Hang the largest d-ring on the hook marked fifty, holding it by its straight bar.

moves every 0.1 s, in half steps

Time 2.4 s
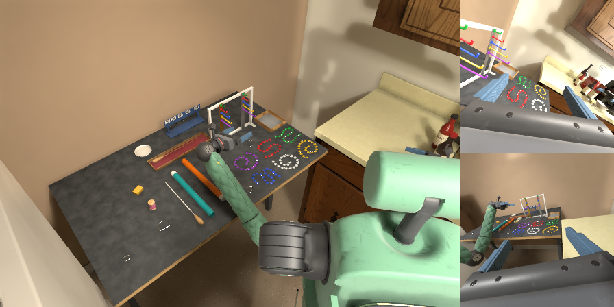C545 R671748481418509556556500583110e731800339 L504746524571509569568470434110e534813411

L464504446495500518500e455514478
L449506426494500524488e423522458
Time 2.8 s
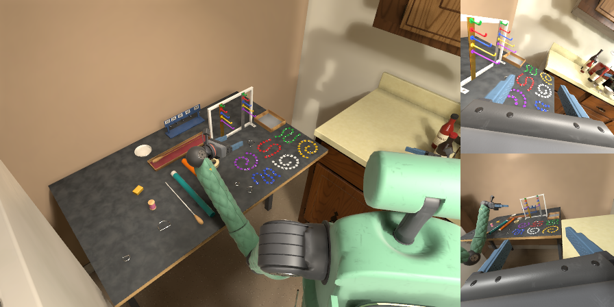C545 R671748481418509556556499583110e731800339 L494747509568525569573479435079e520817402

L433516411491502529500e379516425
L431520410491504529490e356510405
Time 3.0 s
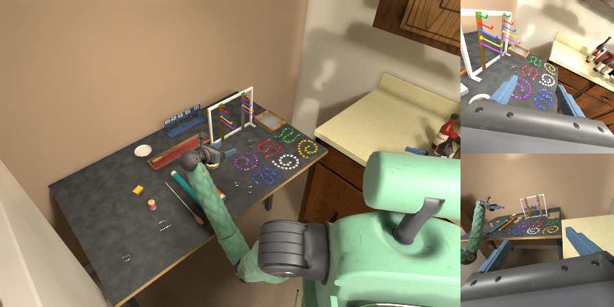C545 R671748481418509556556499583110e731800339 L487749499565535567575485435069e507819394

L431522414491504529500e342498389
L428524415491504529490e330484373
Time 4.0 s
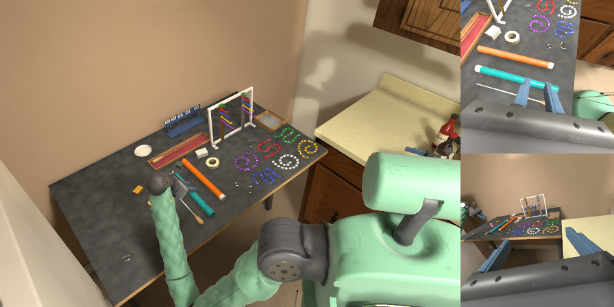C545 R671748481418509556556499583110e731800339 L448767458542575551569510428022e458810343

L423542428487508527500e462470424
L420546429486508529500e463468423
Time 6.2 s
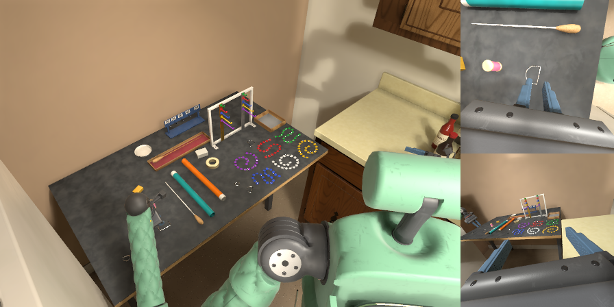C545 R671748481418509556556499583110e731800339 L417787432516594531555518418022e443792307

L501500498e522530530
Le513520523
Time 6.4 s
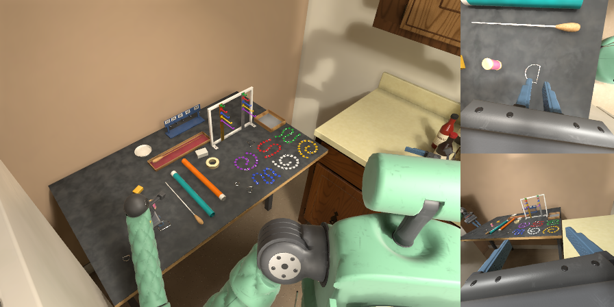C545 R670747481418509556556499583110e731800340 L417787431516594532555518418022e445795310

hold
hold
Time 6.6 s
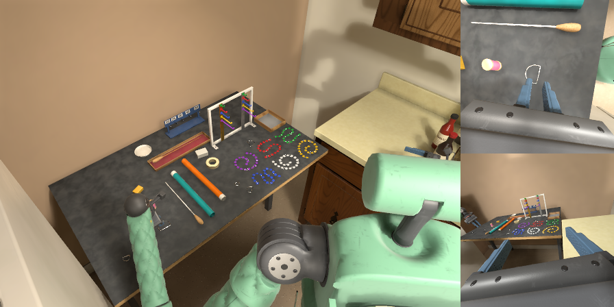C545 R671748482418509556556499583110e731800340 L417787432516594531555518418022e446796311

hold
hold
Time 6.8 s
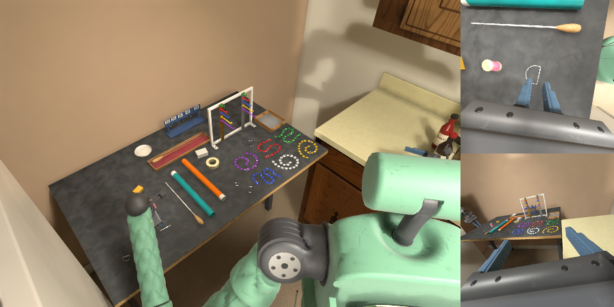C545 R671748482418509556556499583110e731800340 L417787432516594531555518418022e446796311

R502492496 L501492498
R501484498e500486504 L501484498e498486504
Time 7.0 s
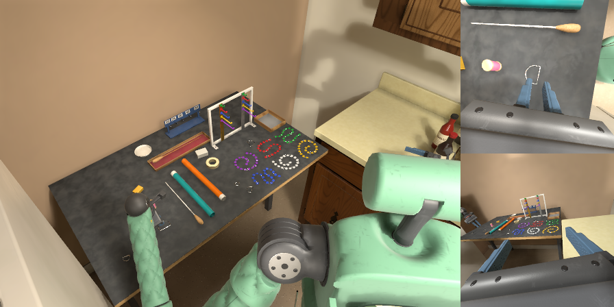C545 R671747481418509556556499583110e731800340 L417787432516594531555518418022e446796311

R501472498e498472504 L501472498e498472504
R501460498e498460504 L501458498e499460502
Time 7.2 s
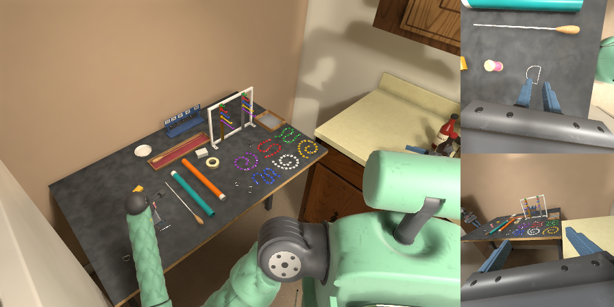C545 R671745482418509556556499583110e731798340 L417784432516594531555518418022e446793311

R502450496e502456505 L501448498e495454504
R502444496e503454506 L501442498e493452505
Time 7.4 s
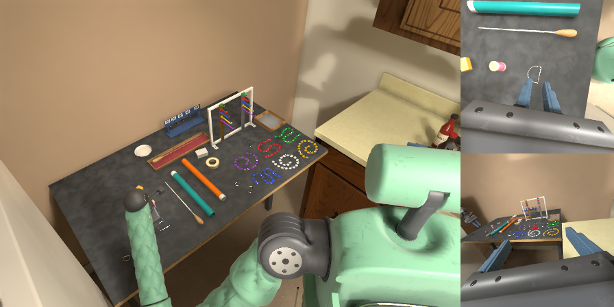C545 R671740481418509556556499583110e731793340 L417779432516594531555518418022e446789311

R502448496e502454505 L502446496e495454504
R501450498e502454505 L501448498e497454505
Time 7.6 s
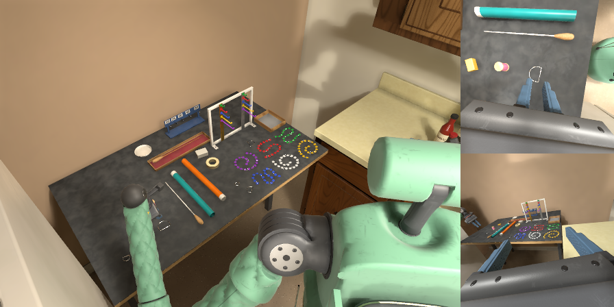C545 R671734481418509556556499583110e732788340 L417774432516594531555518418022e445784312

R501454498e500456504 L501454498e498456504
R502454496e500458504 L501452498e498456504
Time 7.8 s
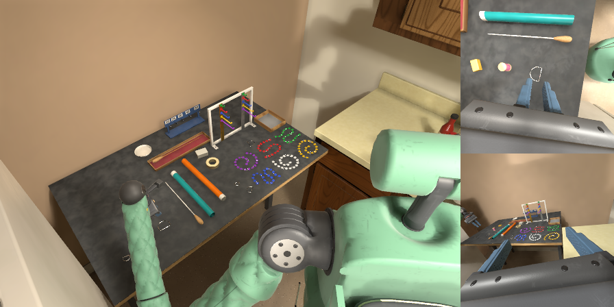C545 R671730482418509556556499583110e732783340 L417769432516594531555518418022e445779312

R502458496e498458504 L502456496e499458502
R502456496e498458504 L501456498e498458504
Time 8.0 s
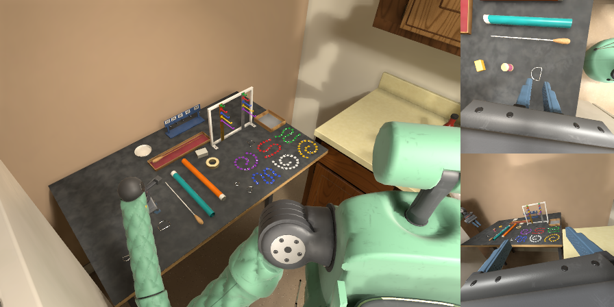C545 R671725481418509556556499583110e732779340 L417765432516594531555518418022e445775312

R501454498e500458504 L501454498e498456504
R501456498e500458504 L501454498e498456504
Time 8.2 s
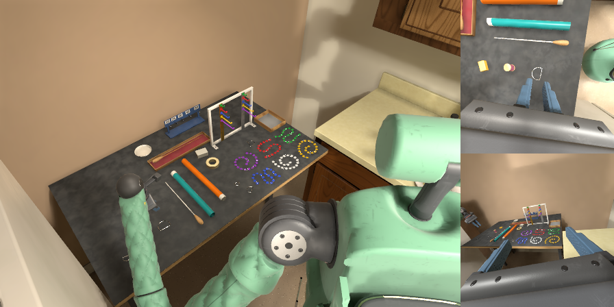C545 R671721481418509556556499583110e732775340 L417760432516594531555518418022e445770312

R501458498e498458504 L502456496e499458502
R502456496e498458504 L504456497e498458504
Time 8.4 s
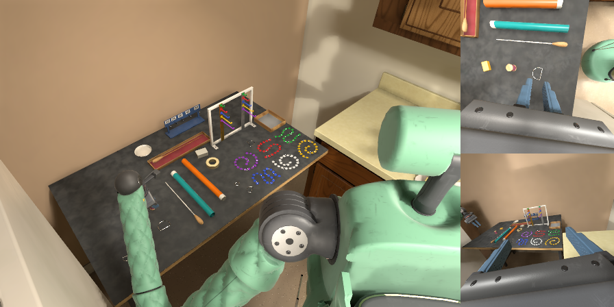C545 R671718482418509556556499583110e732770340 L417757432516594531555518418022e445766312

R502458496e498460504 L504456497e498460504
R504456497e500458504 L501454498e497458505
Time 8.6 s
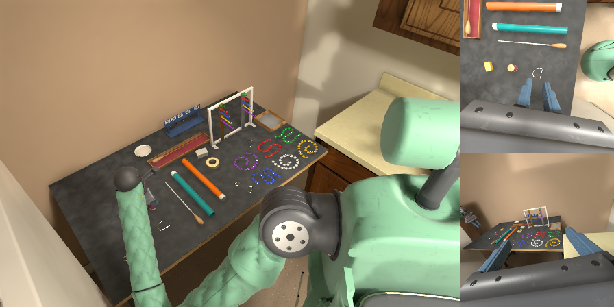C545 R671712481418509556556499583110e732766340 L417752432516594531555518418022e445762312

R504458497e498460504 L501458498e498458504
R502464496e496462500 L501464498e502460501
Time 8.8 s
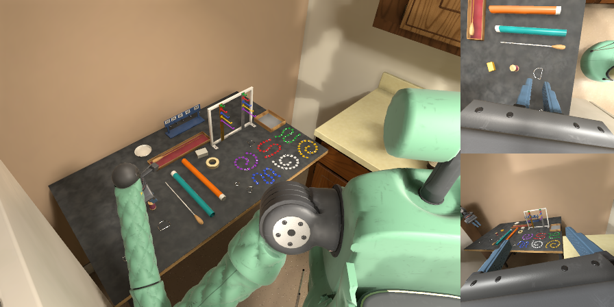C545 R671708481418509556556499583110e731762340 L417747432516594531555518418022e445757312

R501476498e494470499 L502474496e504468500
hold
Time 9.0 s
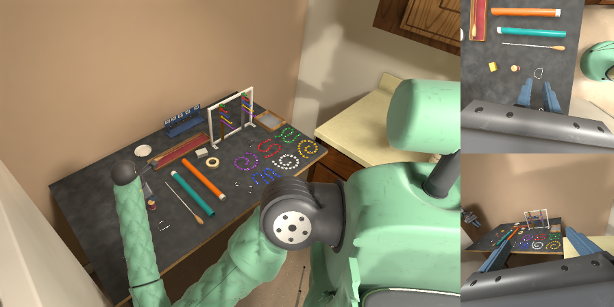C545 R671705481418509556556499583110e731758340 L417745432516594531555518418022e446754311

hold
R502496496
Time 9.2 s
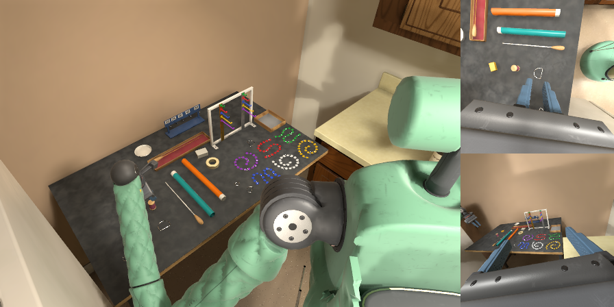C545 R671706482418509556556500583110e731758339 L417745432516594531555518418022e446754311

hold
L501496498
